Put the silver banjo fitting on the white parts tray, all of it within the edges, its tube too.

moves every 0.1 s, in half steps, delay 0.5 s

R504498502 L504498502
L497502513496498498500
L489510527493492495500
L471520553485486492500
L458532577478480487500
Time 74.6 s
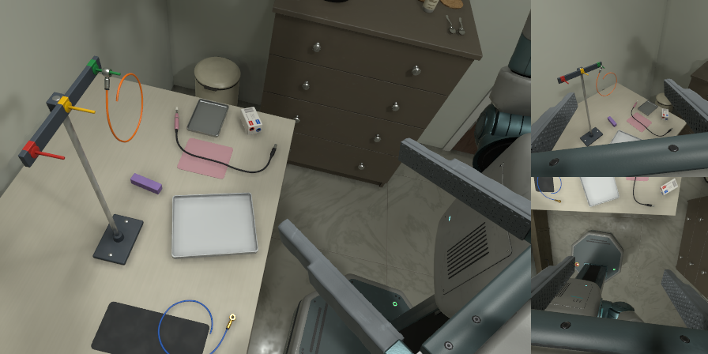C555 R559556389500600500530500595128e629531413 L524569291447528580580485558128e525614195

L445540599472476485500
L437546608469474485500e463418602
L432550612467472486500e477410597
L431552610466472487500e494402586
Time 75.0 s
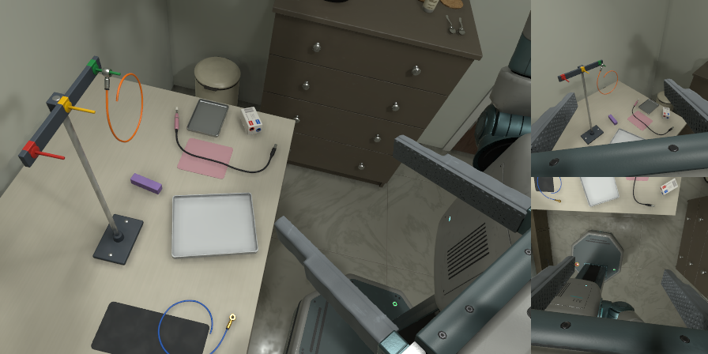C555 R560556389500600500530500595128e629531413 L522571294445532577578485561128e523611198

L428552607464472488500e493408595
L425552607465474490482e497412605
R503500500 L421554605465476493500e493428616
L420554607465476493471e499428621
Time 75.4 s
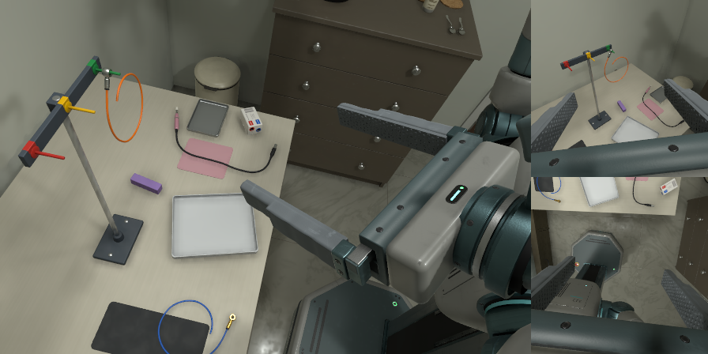C555 R559556389500600500530500595128e629531413 L512578311440549563568489573128e517598214

L419554602465476496500e502436629
L419552602466478497482e502446636
L418552598466478500500e503460644
L415554598467478501481e502476652
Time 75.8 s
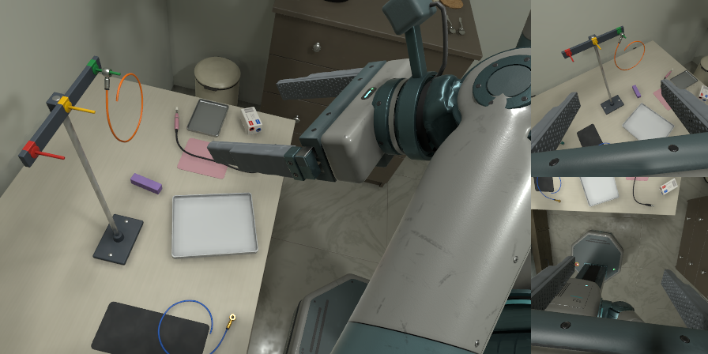C555 R560556389500600500530500595128e629531413 L500586328436563543556500583110e516584230

L414556596467478504500e512478654
L411556593468480506482e519484659
L408554590468480509500e521498662
L406554587469480510500
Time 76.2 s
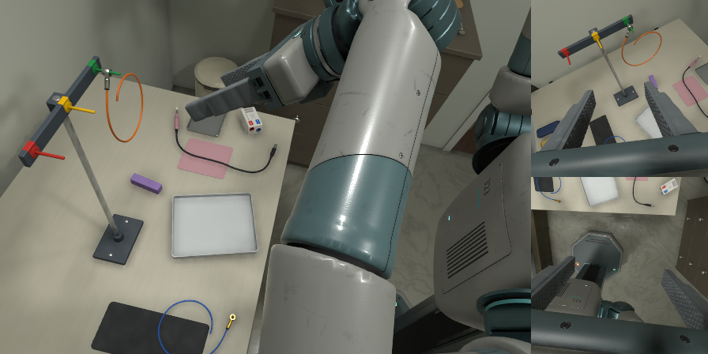C555 R560556389500600500530500595128e629531413 L486595344434572521546516588073e516574251

L408554583472480510500
L411552575473480512500
L424546559478484511500
L441534542483488511500
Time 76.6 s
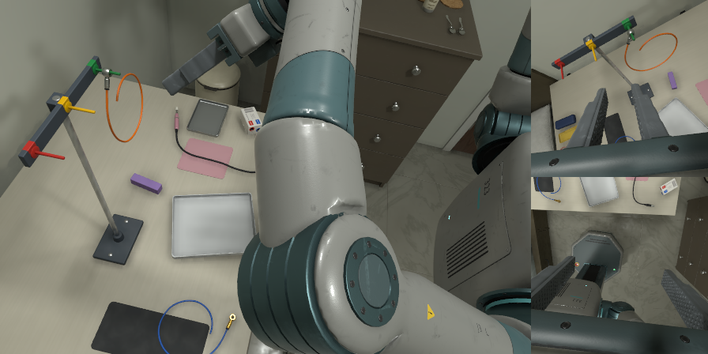C555 R560556389500600500530500595128e630531413 L472604359432573500534533588036e519571276

L461522525
hold
L491504502500500503500
hold
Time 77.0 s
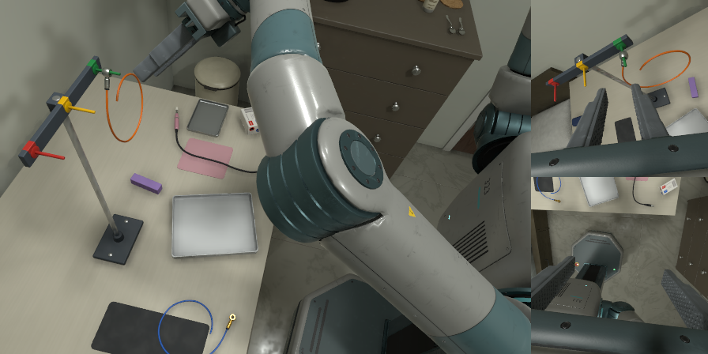C555 R560556390500600500530500595128e630531413 L458613372430568480523548585036e522577302

hold
hold
hold
hold
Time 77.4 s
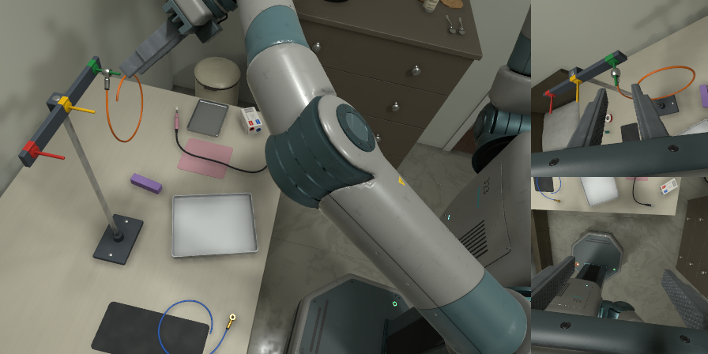C555 R560556389500600500530500595128e630531413 L453616375428565476518552583036e524581310

hold
L504496492
hold
hold
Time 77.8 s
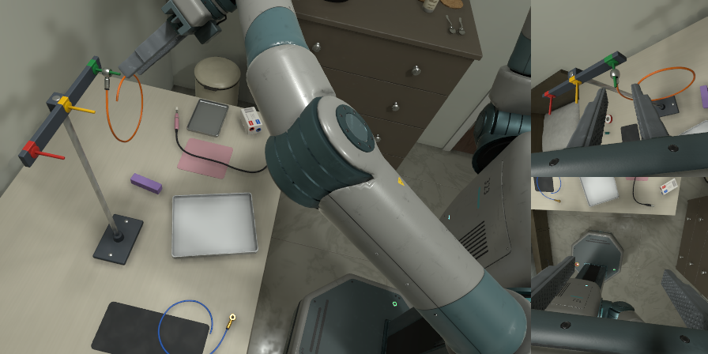C555 R560556390500600500530500595128e630531413 L453616376428565476519552583036e524581310

hold
L500500497
L489508491499500498500
L477518485
L468526480
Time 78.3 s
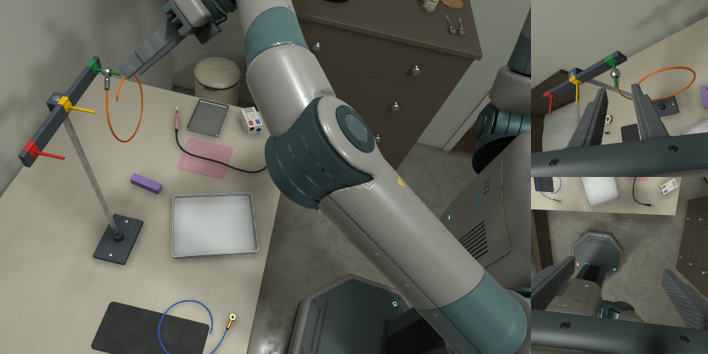C555 R560556390500600500530500595128e630531413 L453616375428565476519552583036e524581310

L463530481499500498500
L467528483
L472524485499500498492
L480518488
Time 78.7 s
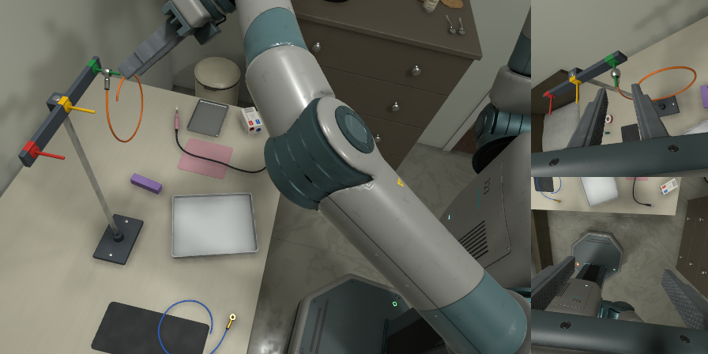C555 R560556390500600500530500595128e630531413 L451617375428565475519552583036e523582310

L484514490
hold
L495504494
hold
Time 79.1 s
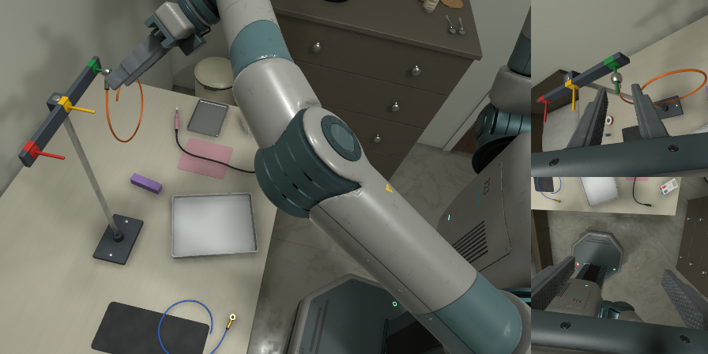C555 R560556389500600500530500595128e630531413 L446622372429566475519553583034e521585309

L502500496500500500472
hold
hold
hold
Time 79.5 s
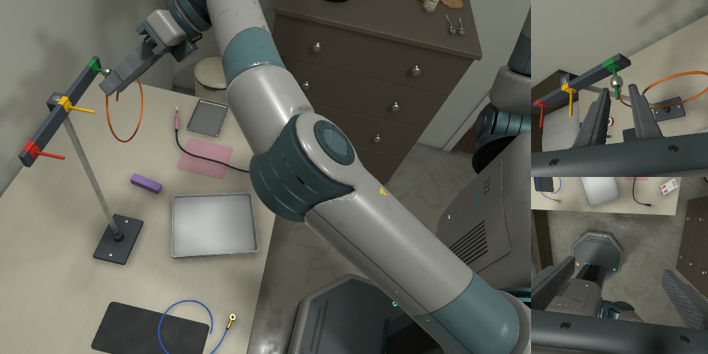C555 R560556390500600500530500595128e630531413 L443624372429566475519553583028e520587308

hold
hold
hold
hold
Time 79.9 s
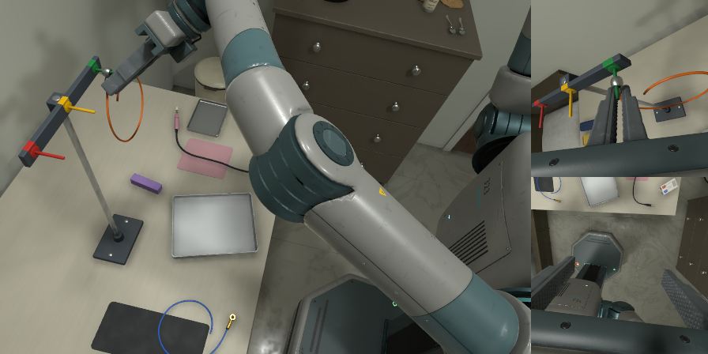C555 R560556390500600500530500595128e630531413 L443624371429566475519553583007e520587308

L516496494
L532494491
L548492489
L558494485
L571496482497504497500
L580502483493508495500
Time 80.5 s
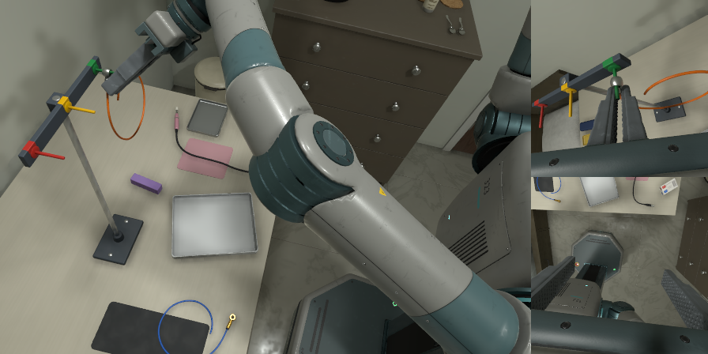C555 R560556390500600500530500595128e630531414 L443624371429566475519553583007e520587308

L579512486484518490500
L569524489477526485500
L556534495472532482500
L546540498469536482500
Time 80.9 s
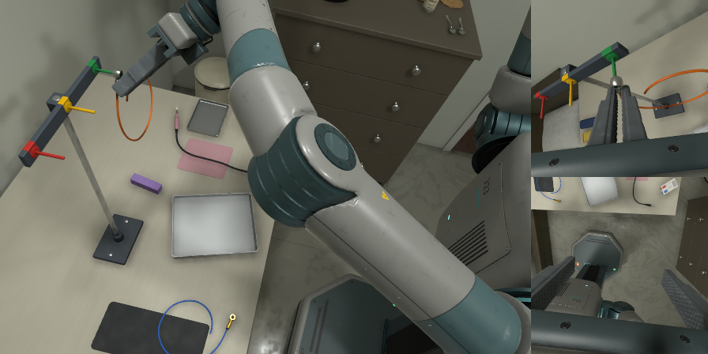C555 R560556390500600500530500595128e630531414 L450623370429565475520553583007e519583304

L540544501469538482500
L537546503469540482500
L535548504469540482500
L532550504470540483500
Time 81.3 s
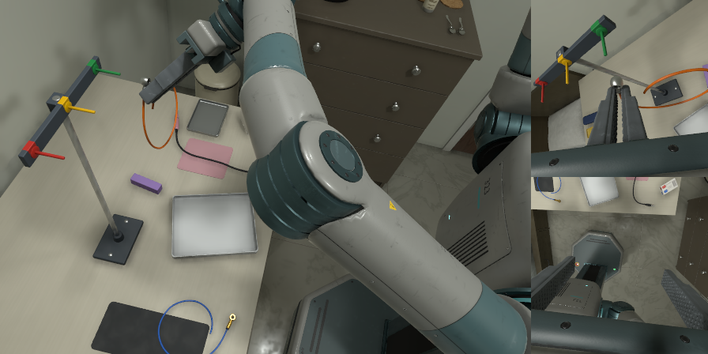C555 R560556389500600500530500595128e630531414 L462626369429567477530559575007e519581299

L531552506469540485500
L528554505470540486500
L528554505470540486500
L526554507472542485500
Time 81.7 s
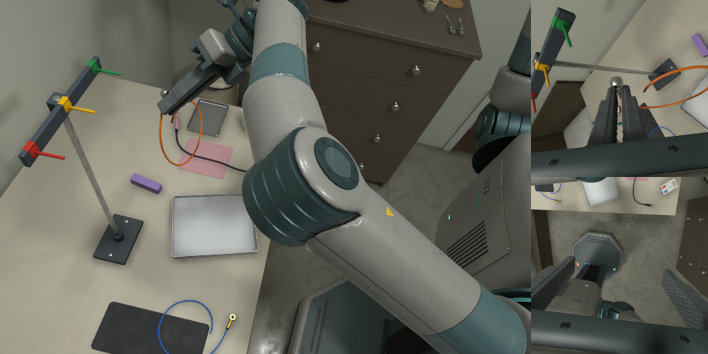C555 R560556390500600500530500595128e630531414 L468633369431570479550566556007e518582298

L526554507472542485500
L526556507473542486500
L526558507471542488500
L525558508473544489500
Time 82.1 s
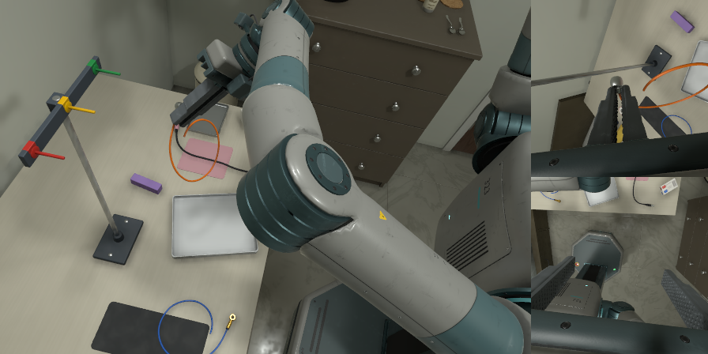C555 R560556390500600500530500595128e630531414 L473642371433572482566569531007e516585298

L523558509473544489500
L523558509473544489500
L523560509474544491500
L523560509472544492500
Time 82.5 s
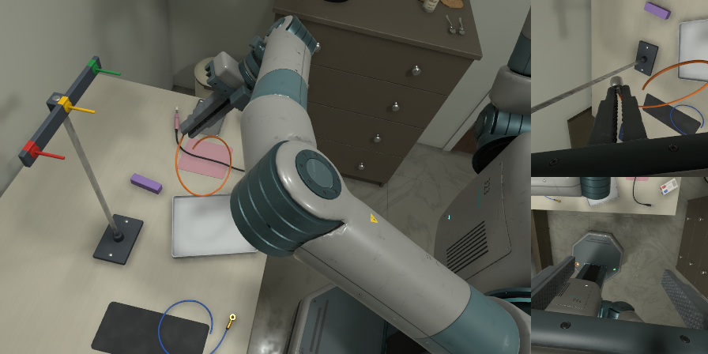C555 R560556390500600500530500595128e630531414 L477651372435575486575566504007e515588298

L523562509474546493500
L525562511474546493500
L525564511475546495500
L525564511475546495500
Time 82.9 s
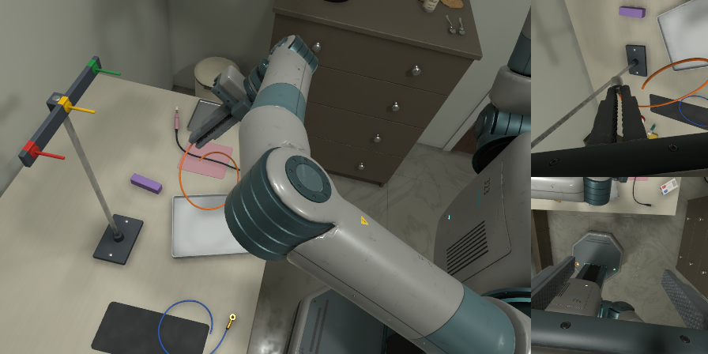C555 R560556390500600500530500595128e630531414 L480660374436577489576560475007e513591298

L525566511473546496500
L525566511473546496500
L525566511475546498500
L525566511476546499500
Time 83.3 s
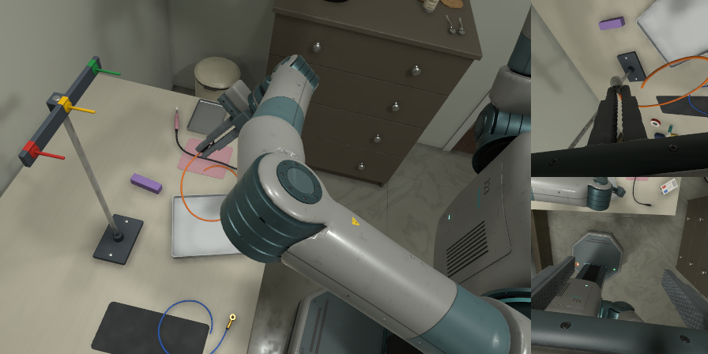C555 R560556390500600500530500595128e630531414 L483670376437578494569551449007e512595299

L525568511474546501500e501524520
L526570512476546502500
L529570512476546502500
L529570512477546504500
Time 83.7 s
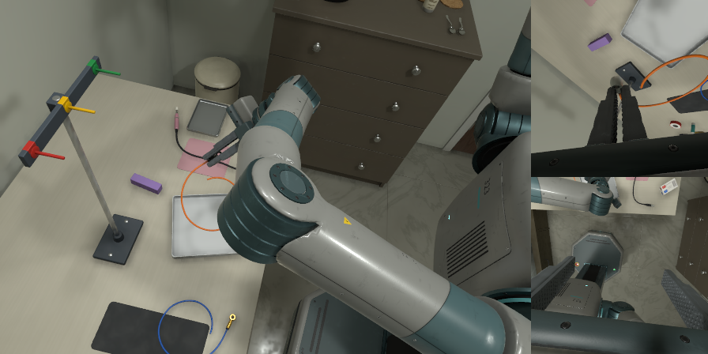C555 R560556390500600500530500595128e630531414 L487681378438578498554541426007e512600301

L530572511475546505500
L530572511477546506500
L533572511475548508500
L533572511476546509500
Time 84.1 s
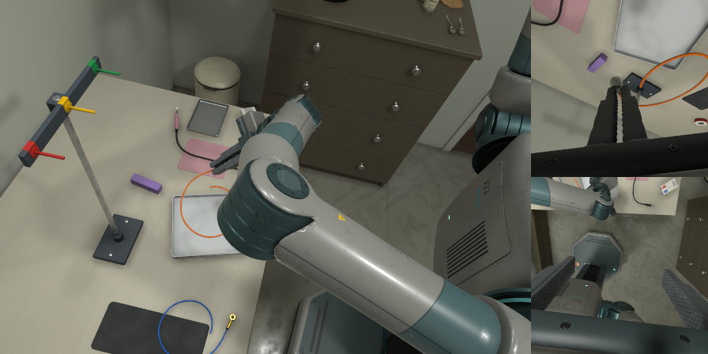C555 R560556390500600500530500595128e630531413 L491692380438578503532529410007e512603305

L536568512476544509500
L533562509479538510500e507546530
L529548507484530509500e500546516
L524534503490522506500e495544504
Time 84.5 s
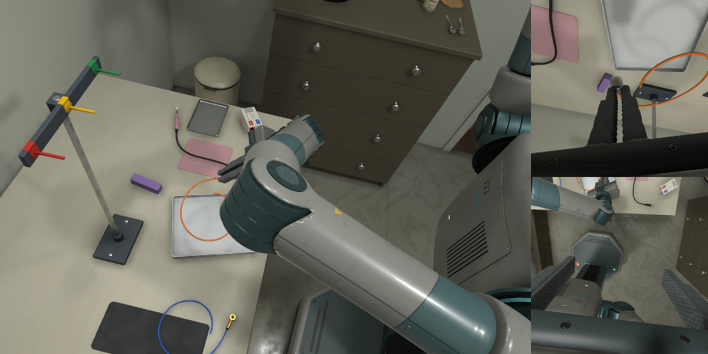C555 R560556390500600500530500595128e630531413 L495704382437577509508517402007e513608309

L513518500
hold
hold
hold
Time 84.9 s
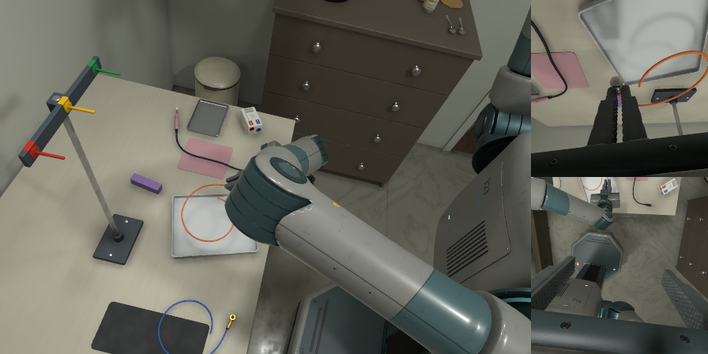C555 R560556390500600500530500595128e630531413 L500715384436575514484504401007e514615314

L503516497498502501500
L503534497
L503556497
L502568499e495572504
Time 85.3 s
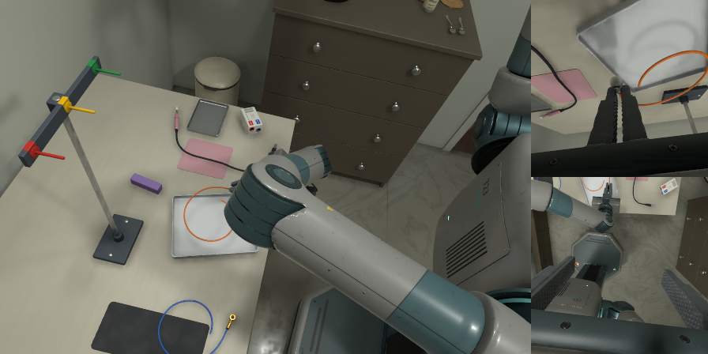C555 R560556389500600500530500595128e629531413 L502718385435574516477501403007e513618314

Re497496503 L502568499501502502500e492586494
L502566496e494580492
L502556496e496564493
L500544497e500550497
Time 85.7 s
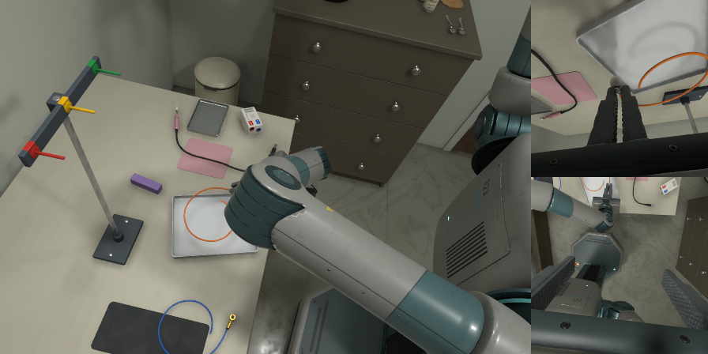C555 R560556390500600500530500595128e629531413 L503722385435574516476500403007e514621315

L500534497500500500500e502534499
L500526497
L502516499
hold
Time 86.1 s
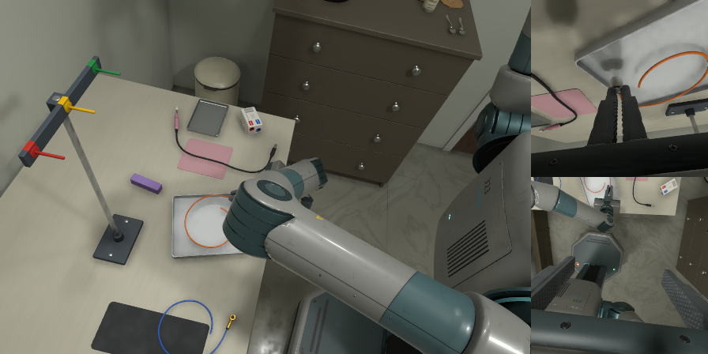C555 R560556390500600500530500595128e630531413 L503733385435574517475500403007e513633315

hold
hold
hold
L503498497500500500513
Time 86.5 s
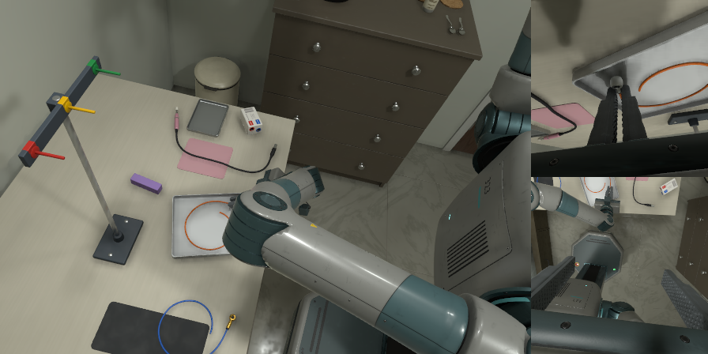C555 R560556390500600500530500595128e630530414 L502738385435574517475500403007e513638315

hold
hold
hold
L505488496
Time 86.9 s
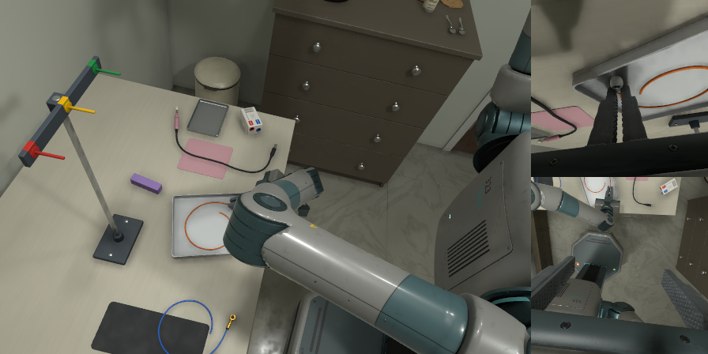C555 R560556390500600500530500595128e630530414 L502739385435574517475500403007e513638315

L513470494
L528446492
L547424487
L560404484500500500530
L565388482
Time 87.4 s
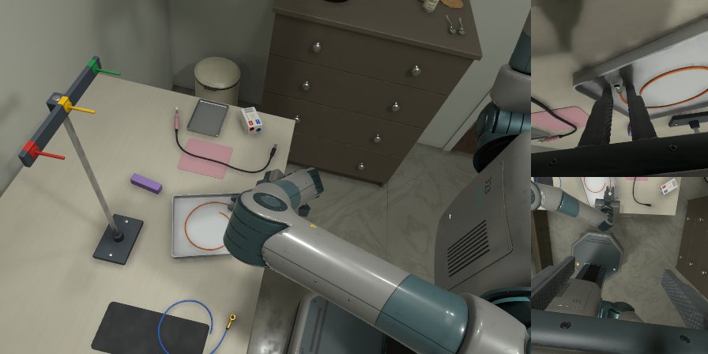C555 R560556390500600500530500595128e630530414 L503739385435574517475500403020e513638315

L563380481500500500538
L555382482
L545396485
L532418489
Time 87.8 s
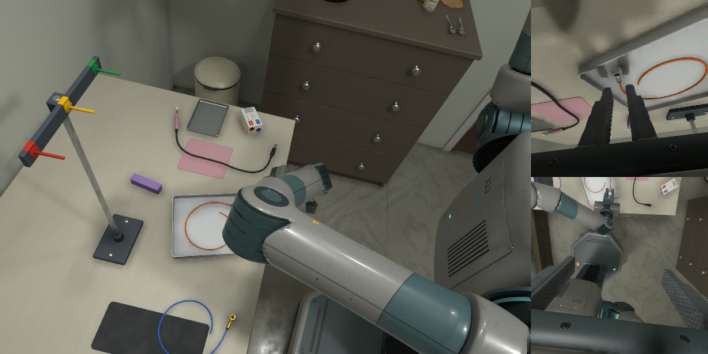C555 R560556390500600500530500595128e630530414 L509729383435574517475500403032e513631315

L522444492
L513468494
hold
L503494497
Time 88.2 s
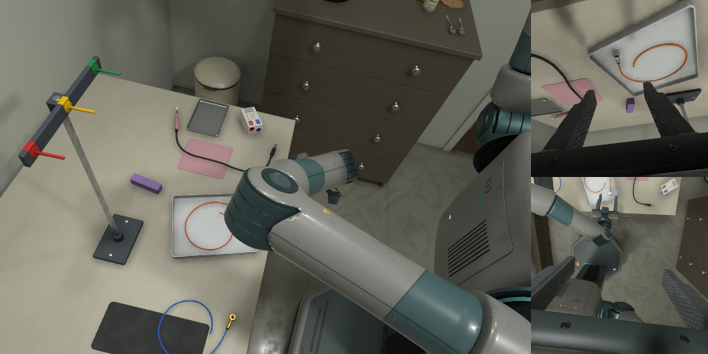C555 R560556390500600500530500595128e630530414 L518711381435574517475500403070e513618315

hold
hold
hold
hold
